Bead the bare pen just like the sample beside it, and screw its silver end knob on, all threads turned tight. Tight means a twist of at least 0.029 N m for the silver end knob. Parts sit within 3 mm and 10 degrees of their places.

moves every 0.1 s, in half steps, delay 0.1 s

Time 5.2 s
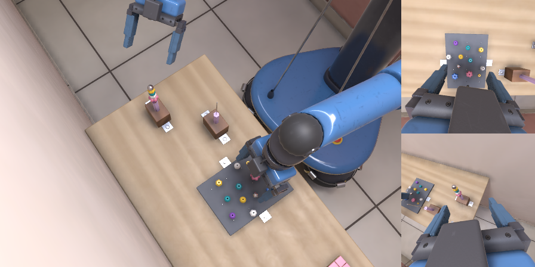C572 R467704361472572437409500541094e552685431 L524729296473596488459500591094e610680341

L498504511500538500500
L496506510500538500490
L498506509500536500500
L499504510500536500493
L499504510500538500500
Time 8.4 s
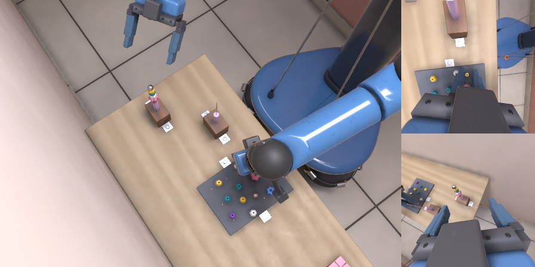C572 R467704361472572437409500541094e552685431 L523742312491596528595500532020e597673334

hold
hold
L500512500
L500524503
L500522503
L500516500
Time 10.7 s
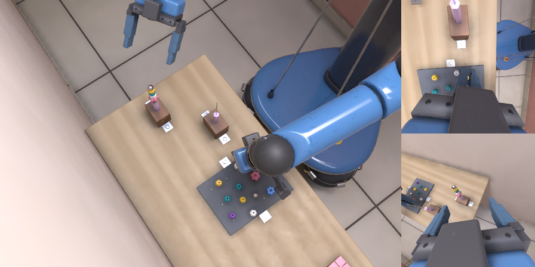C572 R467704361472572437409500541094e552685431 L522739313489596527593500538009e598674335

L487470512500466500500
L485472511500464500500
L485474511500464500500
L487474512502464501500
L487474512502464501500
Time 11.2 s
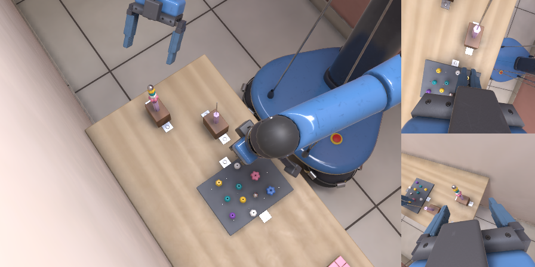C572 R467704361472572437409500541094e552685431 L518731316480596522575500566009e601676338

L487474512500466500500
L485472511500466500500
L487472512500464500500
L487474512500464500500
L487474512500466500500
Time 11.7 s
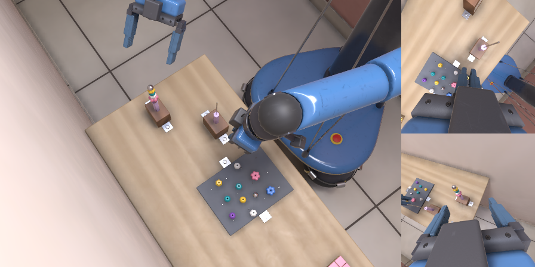C572 R467704361472572437409500541094e552685431 L515723319474596514548501588009e603678342

L488474511500466500500
L488474511500464500500
L487474512500464500500
L488472511500464500500
L486472509500464500500
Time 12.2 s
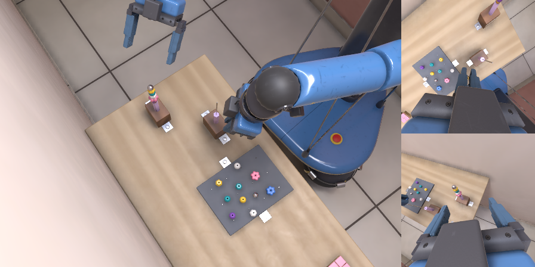C572 R467704361472572437409500541094e552685431 L511716323471596504515501599009e602678345

L488474511500466500500
L488474511500466500500
L488476511500464500500
L488478511500464500500
L489482512500466500500
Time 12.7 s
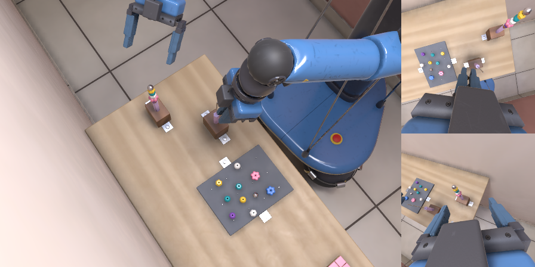C572 R467704361472572437409500541094e552685431 L507709325471596494481501598009e599677347

L489484512500466500500
L484484518500474500500
L479486521500482500500
L482492521
L484498518
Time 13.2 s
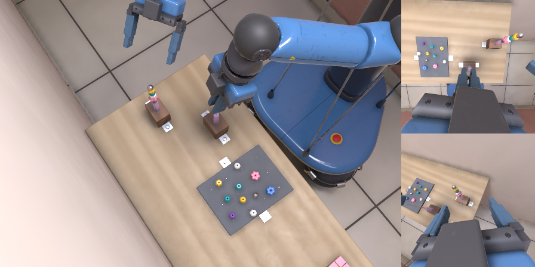C572 R467704361472572437409500541094e552685431 L503705330474596487457501590009e594674350

L489502512
L495500506502500501500
hold
hold
hold
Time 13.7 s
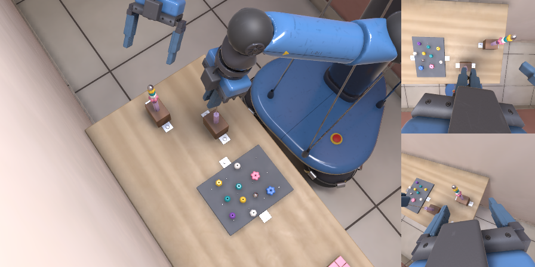C572 R467704361472572437409500541094e552685431 L501705332473596487457500590009e592673351

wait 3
L502500501
hold
L500500500
hold
L500500500
L503504500
L504508498500498500500
L504508498
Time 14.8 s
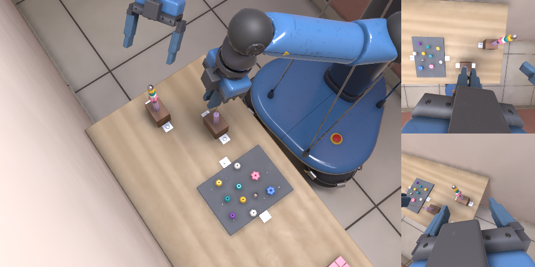C572 R467704361472572437409500541094e552685431 L501706332473596487457500590009e592673351

L503506500
L500506500
L500506500
L500506500
L500506500
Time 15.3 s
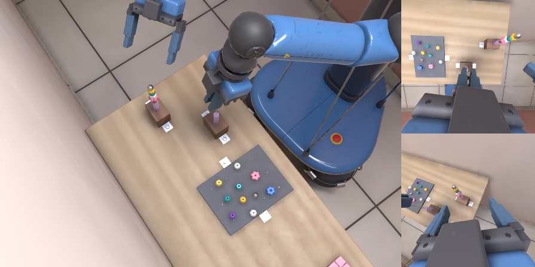C572 R467704361472572437409500541094e552685431 L502708332473596487456500590009e593674351

hold
L502500501
hold
hold
L500516500
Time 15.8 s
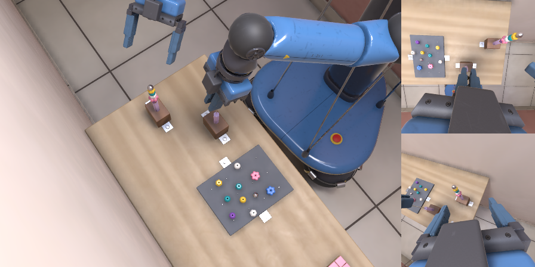C572 R467704361472572437409500541094e552685431 L502709332473596487456500590009e593674351

L500534500
L500546500
L499550502
L500548500
L502542501
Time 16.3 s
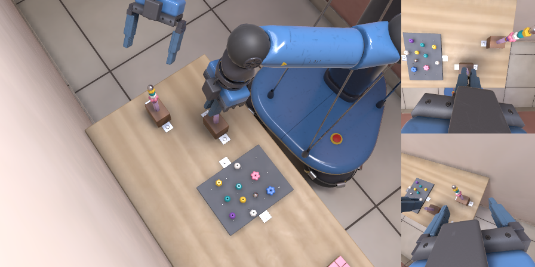C572 R467704361472572437409500541094e552685431 L501718332474596487456500590009e595675351

L502530501
L500518500
L500510500
L500506500500500500513
hold
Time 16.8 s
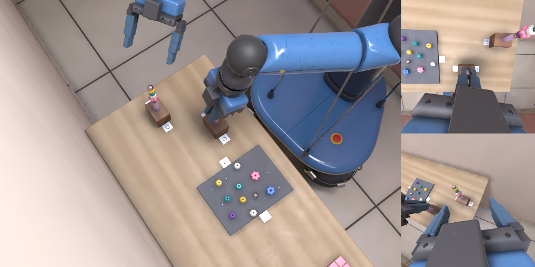C572 R467704361472572437409500541094e552685431 L501726332474596487456500590009e596675351

hold
hold
hold
hold
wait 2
L506474502
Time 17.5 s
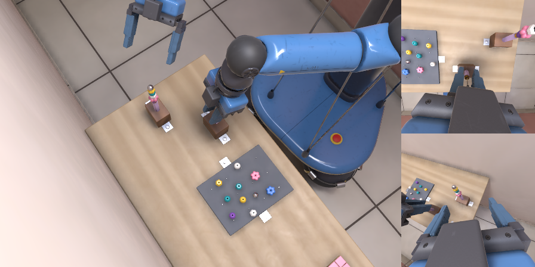C572 R467704361472572437409500541094e552685431 L501726332474596487456500590022e596675351

L509446505
L515422508
L517408505500502500500
L516420490500508500500
L514446469499516502500
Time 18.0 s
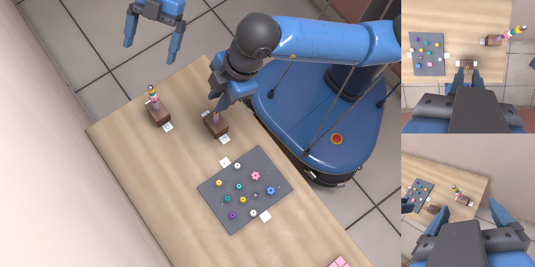C572 R467704361472572437409500541094e552685431 L505708333473595488458500591022e597676351

L510488443499526502500
L508522422500534503503
L506536415499538504500
L506536415499538504504
L507536416499536504500
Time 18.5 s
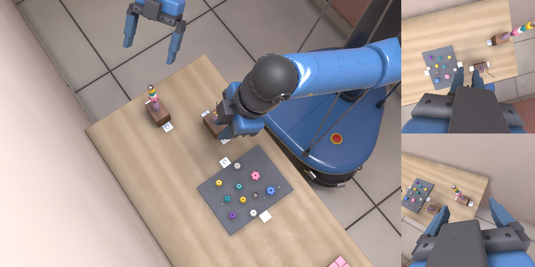C572 R467704361472572437409500541094e552685431 L507709315468595496486500599022e598676344

L507536419499536504505
L506540423499538504500
L507548426499536504500
L508562427497520503500
L507572429499506502500
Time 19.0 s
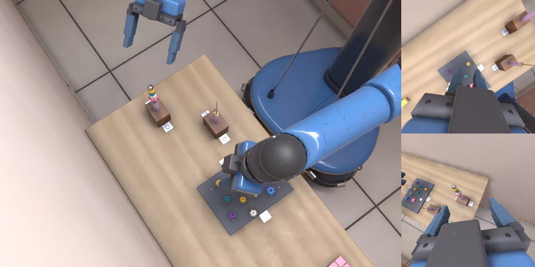C572 R467704361472572437409500541094e552685431 L509722293465593507519500598028e598672332

L506576439
L505570449
L503550466
L503530481
L502516491
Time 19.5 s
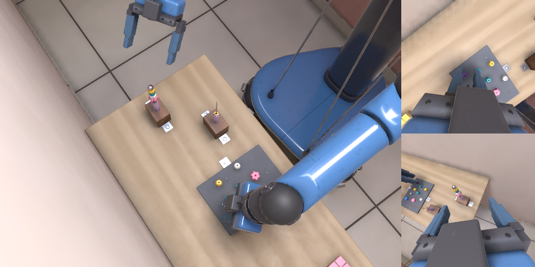C572 R467704361472572437409500541094e552685431 L510739279464593508520500598028e593665322

L501508496
hold
hold
hold
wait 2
L500512500
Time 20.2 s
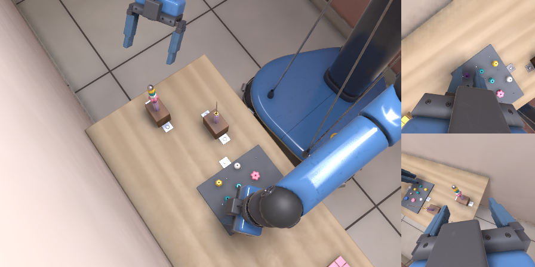C572 R467704361472572437409500541094e552685431 L510741278464593507520500598028e592664321

L502524501
L502522501
L500516500
L500508500
L500504500
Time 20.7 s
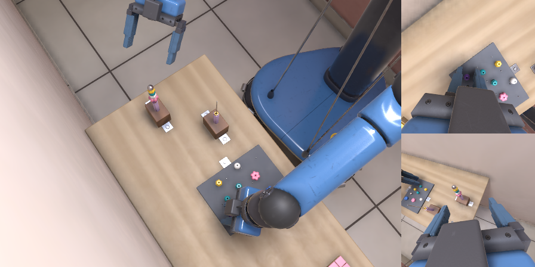C572 R467704361472572437409500541094e552685431 L510746278464593507520500598028e590662319

hold
L500500500500500500472
hold
hold
hold
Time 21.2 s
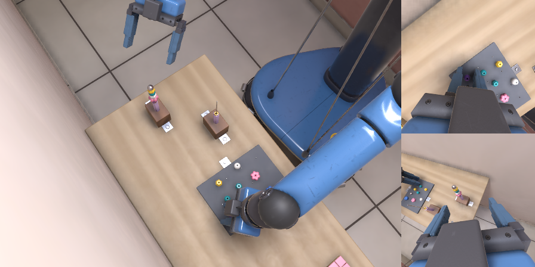C572 R467704361472572437409500541094e552685431 L510746278464593507520500598028e590662319

hold
hold
hold
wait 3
L502476501
L499452507500498500500
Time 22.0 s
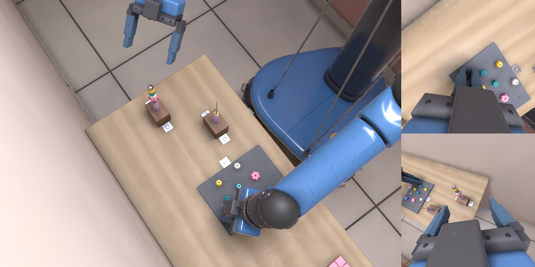C572 R467704361472572437409500541094e552685431 L510746278464593507520500598014e590662319

L494438532500494500500
L491430556500490500500
L489430573500488500500
L488434580501486498500
L487436582501486498500
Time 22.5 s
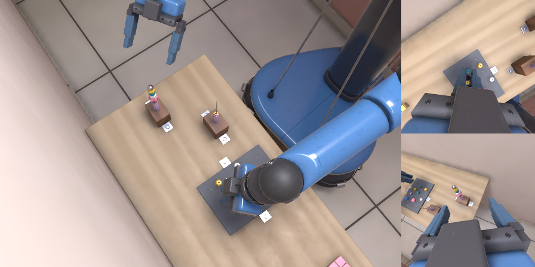C572 R467704361472572437409500541094e552685431 L509730288464593504513501599014e597671330

L485436580502486501500
L485436580502486501500
L487438582501486498500
L486442586501484498500
L486450586500486500500
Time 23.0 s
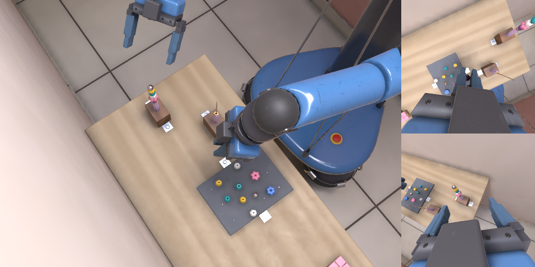C572 R467704361472572437409500541094e552685431 L505712311464593499499500600014e598675341

L487468582500492500500
L488486574
L491496553
L495500530
L498502514
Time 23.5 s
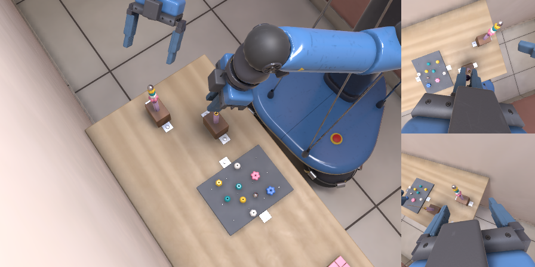C572 R467704361472572437409500541094e552685431 L502704331464593497492501600014e597676349

L499502507
hold
hold
hold
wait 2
L500502500500498500500
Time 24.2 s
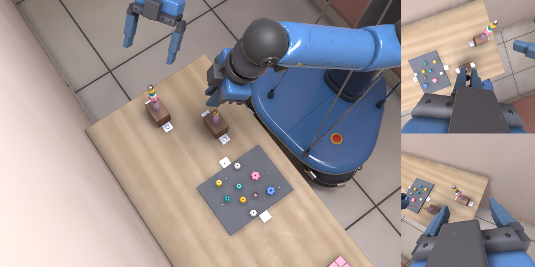C572 R467704361472572437409500541094e552685431 L501705334464593497492500600014e597676349

L500504503
L500508503
L502510501
L500508500
L500506500
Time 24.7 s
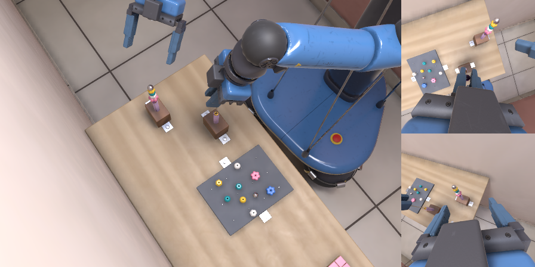C572 R467704361472572437409500541094e552685431 L501707334464593497491500600014e597676350

hold
hold
hold
L500520500
L500544500
L501556498
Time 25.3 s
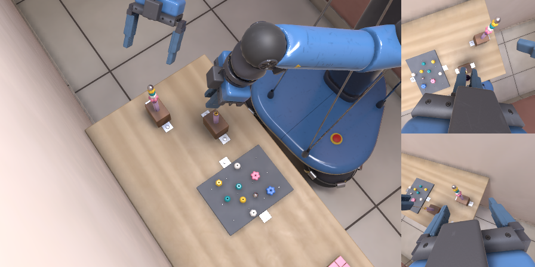C572 R467704361472572437409500541094e552685431 L501709334464593497492500600014e598676350

L501558498
L498546499
L500530500
L500516500
L500508500500500500513
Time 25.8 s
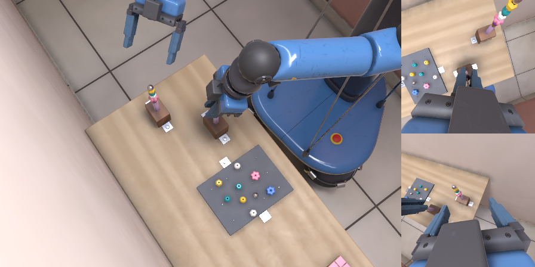C572 R467704361472572437409500541094e552685431 L501723334464593497492500600014e600677350

hold
hold
hold
hold
hold
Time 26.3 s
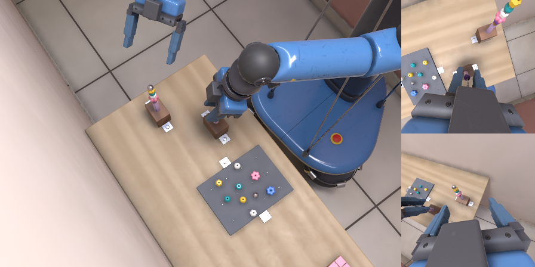C572 R467704361472572437409500541094e552685431 L501724334464593497492500600027e600678350

L517482502
L533464502
L548452500500498500500
L558450492500494500500
L547478474501482498500
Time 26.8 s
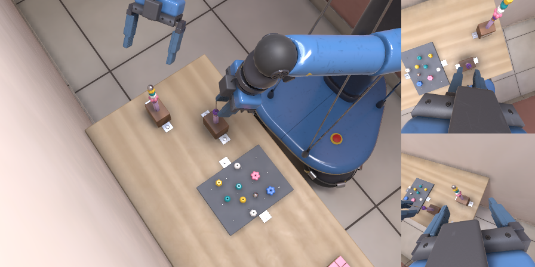C572 R467704361472572437409500541094e552685431 L509715333464593496490500600027e605680351

L530512457501470498503
L522532448500466497500
L522536445500464497500
L522536445501464498500
L523536446501466498504
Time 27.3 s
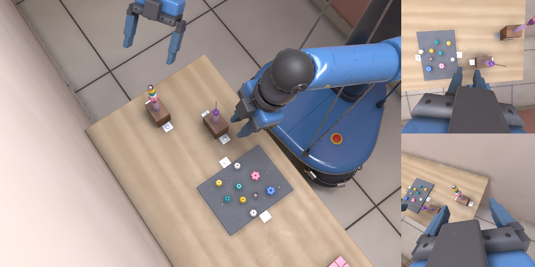C572 R466704361472572437409500541094e552685431 L517720321468594487462500592030e611682350

L522536448500466497500
L521536449500464497500
L520536453500464500500
L519538458500468500500
L516544461498480499500
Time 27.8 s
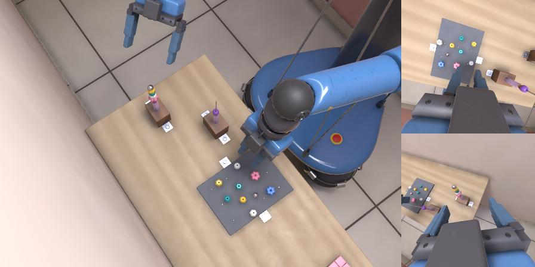C572 R467704361472572437409500541094e552685431 L523731307475594478433499575032e612682347

L515548462500492500500
L511540475500498500500
L506526487
L502512494
L501506498
